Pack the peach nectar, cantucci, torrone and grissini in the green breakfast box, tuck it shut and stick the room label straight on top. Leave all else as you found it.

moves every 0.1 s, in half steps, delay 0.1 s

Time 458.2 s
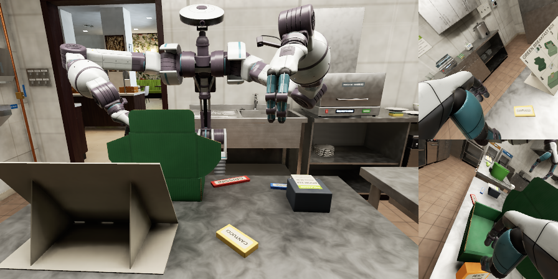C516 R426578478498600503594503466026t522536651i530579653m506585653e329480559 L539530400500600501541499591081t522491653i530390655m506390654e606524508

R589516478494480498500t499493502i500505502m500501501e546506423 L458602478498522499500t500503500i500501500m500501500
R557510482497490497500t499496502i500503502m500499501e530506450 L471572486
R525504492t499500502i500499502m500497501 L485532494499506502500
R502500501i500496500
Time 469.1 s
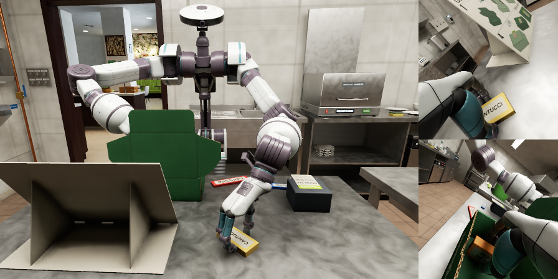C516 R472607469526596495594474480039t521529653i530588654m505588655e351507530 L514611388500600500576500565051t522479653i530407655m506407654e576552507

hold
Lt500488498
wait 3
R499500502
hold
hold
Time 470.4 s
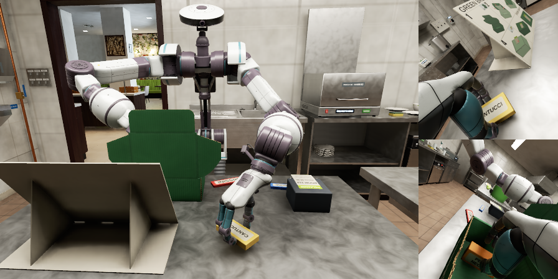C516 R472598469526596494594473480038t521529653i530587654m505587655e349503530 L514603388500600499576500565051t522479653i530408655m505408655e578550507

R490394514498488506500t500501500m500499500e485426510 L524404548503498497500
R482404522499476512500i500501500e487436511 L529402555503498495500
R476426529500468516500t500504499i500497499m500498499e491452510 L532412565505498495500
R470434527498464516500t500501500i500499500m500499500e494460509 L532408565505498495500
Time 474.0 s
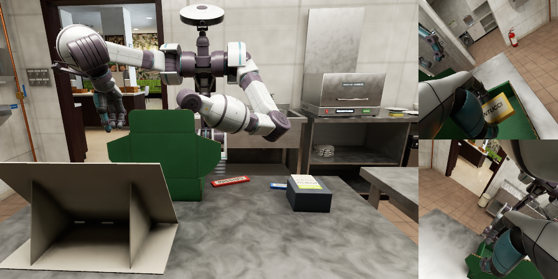C516 R412545447500600500506500600032t521532653i530584654m505584654e366473516 L449582469500600500599500510051t522479653i530408655m505408655e572562514

L499554498
L501582498
L501592496
L499584496
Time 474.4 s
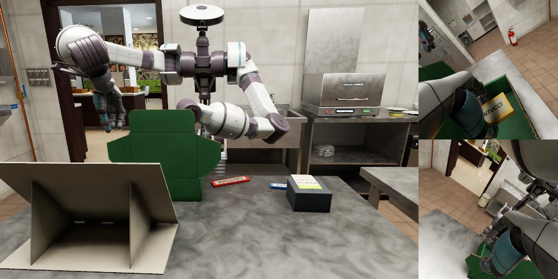C516 R412545447500600500506500600032t521532653i530584654m505584654e366473516 L449593469500600500599500510051t522479653i530408655m505408655e572565516

R500498500 L499574498
L500556500
L500542500
L502526501t500494499i500504499m500503499
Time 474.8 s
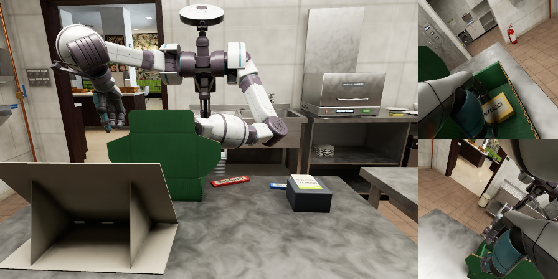C516 R412545447500600500506500600032t521532653i530584654m505584654e366473516 L448607468500600500599500510051t522479653i530408655m505408655e572570521

Lt500499500i500501500m500501500
Lt500501500i500499500m500499500
L502500501
Li500499500m500499500
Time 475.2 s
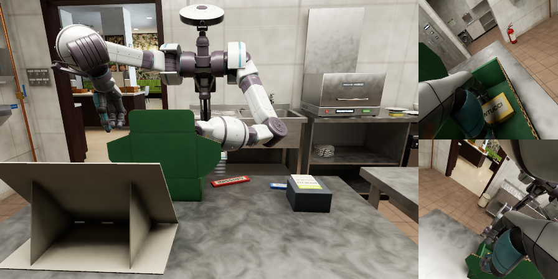C516 R412545447500600500506500600032t521532653i530584654m505584654e366473516 L449609468500600500599500510054t522481653i530407655m505407655e572571522

L502500501t500501500i500499500m500498500
L502498501t500505500i500494500m500494500
Lt500506500i500492500m500493500
Lt500503500i500495500
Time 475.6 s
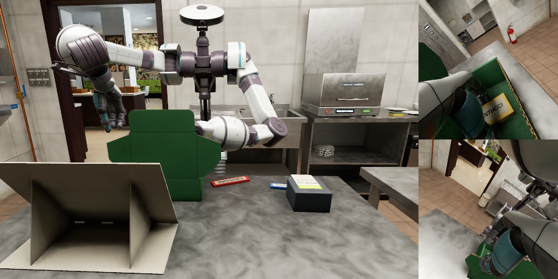C516 R412545447500600500506500600032t521532653i530584654m505584654e366473516 L449609468500600500599500510061t522484653i530403655m505403655e572571522

Lt500499500m500498500
hold
L500496500
L500470500
L500438500
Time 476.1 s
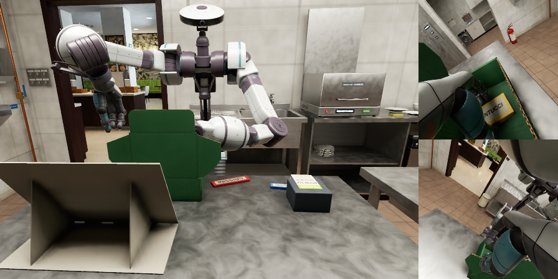C516 R412545447500600500506500600032t521532653i530584654m505584654e366473516 L449609468500600500599500510064t522484653i530400655m505399655e572571522

L499406498
L504392499t500498500i500502500m500502500e506458462
L525394500502492501500t500499500i500501500m500501500
L551408501504482501500t500495500i500503500m500502500
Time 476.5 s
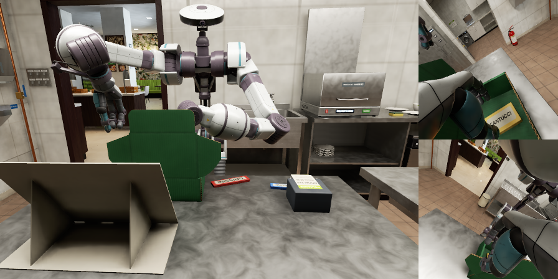C516 R412545447500600500506500600032t521532653i530584654m505584654e366473516 L450590468500600499599500510063t522483653i530401655m505400655e573566517

L582432503505472503500t500499500i500501500m500502500
L605450503505466503500t500499500i500501500
L619472503503464503500t500495499i500504499m500503499
L622482502504468501500t500499500i500501500m500501500
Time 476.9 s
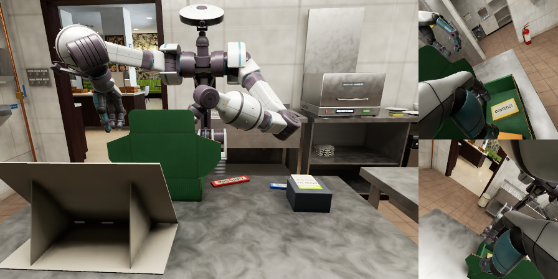C516 R412545447500600500506500600032t521532653i530584654m505584654e366473516 L467577469498600502595502530059t522481653i530402655m505402655e586562519

L622494502502474501500t500495500i500504500m500502500
L620502499501480498500t499502500i500499500m501500500
L620514499501484498500
L619518497501488496500i500499500
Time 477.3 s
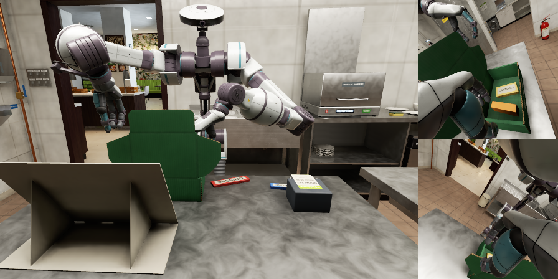C516 R412545447500600500506500600032t521532653i530584654m505584654e365473516 L491576469497600502589502546054t522479653i530405654m506404654e606560531

L618524499501486496500t500501500
L618524499499482498500m499500500
L618526499499476498500
L619526497499474498500
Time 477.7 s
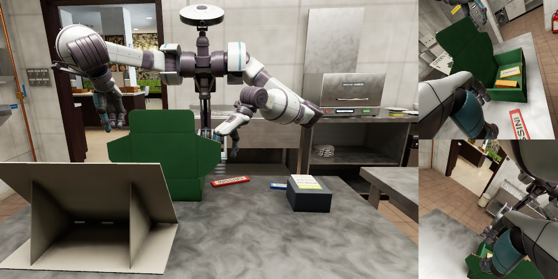C516 R412545447500600500506500600032t521532653i530584654m505584654e365473516 L515581468498600501583501556056t521481653i530404654m506404654e624555545

L619528497499470498500
L618528499501468498500
L616528498501466498500
L616528498499464498500
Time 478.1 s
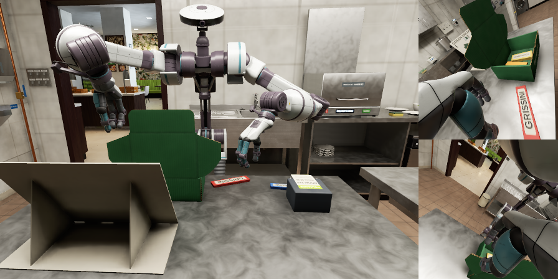C516 R412545447500600500506500600032t521532653i530584654m505584654e365473516 L538586467499600501569500572056t521481653i530404654m505404654e638547560

L610528499499464498500
L602524498499466498500
L583518498499472498500
L565516499500478500500
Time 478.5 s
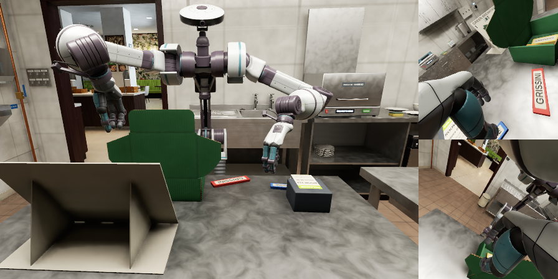C516 R412545447500600500506501600032t521532653i530584654m505584654e365473516 L560591467500600500550500587056t521481653i530404654m505404654e648538574

L535510499500488500500
L515504500
hold
hold
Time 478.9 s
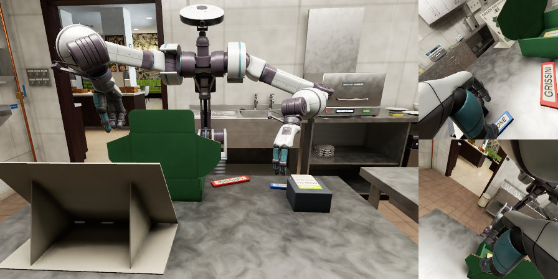C516 R412545447500600500506500600032t521532653i530584654m505584654e365473516 L566593466499600500544500590056t521481653i530404654m505404654e651533578

L498526499
L498552499
L499568502
L500560500
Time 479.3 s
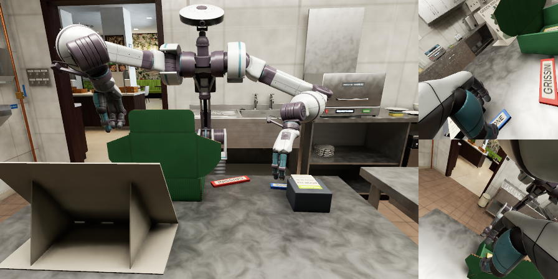C516 R412545447500600500506500600032t521532653i530584654m505584654e366473516 L566599466500600500544500590056t521481653i530404654m505404654e650536578

L500550500
L498542499t500498500i500501500m500502500
L502534501t500495500i500505500m500505500
L500528500
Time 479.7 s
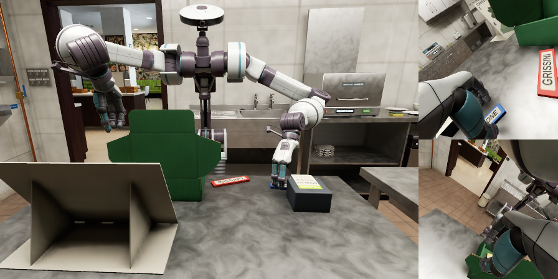C516 R412545447500600500506500600032t521532653i530584654m505584654e366473516 L566609466500600500544500590055t521480653i530405654m505405654e648541579

L500518500t500496500i500505500m500505500
Lt500496500i500505500m500505500
Lm500505500
Lt500496500i500505500m500505500
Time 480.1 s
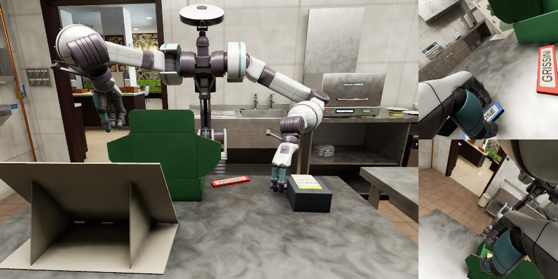C516 R412545447500600500506500600032t521532653i530584654m505584654e366473516 L566612466500600500544500590044t521475653i530411655m505411654e647543579

Lt500496500i500505500m500505500
Lt500496500i500505500m500505500
Lt500495500i500505500m500505500
Lt500495500i500505500m500505500
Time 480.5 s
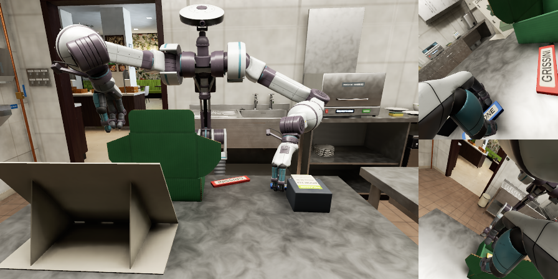C516 R412545447500600500506500600032t521532653i530584654m505584654e366473516 L566612466500600500544500590035t521473653i530416655m505418654e647543579

Lt500495500i500505500m500505500
Lt500499500i500502500m500505500
Li500500499m500505500
L502498501m500505500
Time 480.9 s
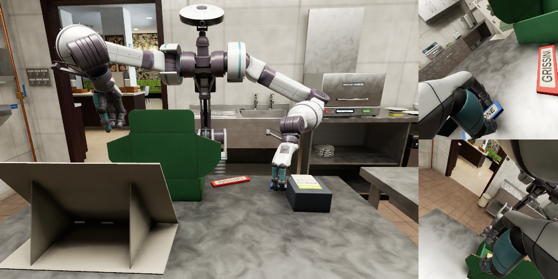C516 R412545447500600500506500600032t521532653i530584654m505584654e366473516 L566612466499600500544500590029t521470654i530419655m505424654e647542579

L502490501t500497500i500502500m501500500
L496480501t500492499i500505500m500500499
L486474505t501487498i500507499m500502499
L477474508t501486497i500508498m500504498
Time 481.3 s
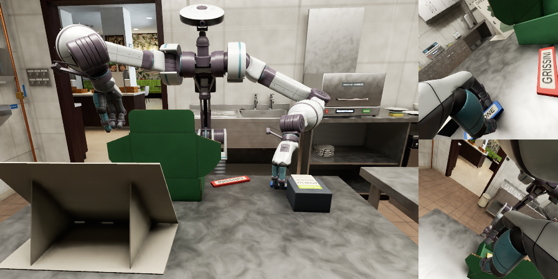C516 R412545447500600500506500600032t521532653i530584654m505584654e365473516 L565609466500600500544500590027t521469654i530420655m506424655e648542579

L472474511m500505498
L477478508t502487497i500510498m501506498
L486488505
hold
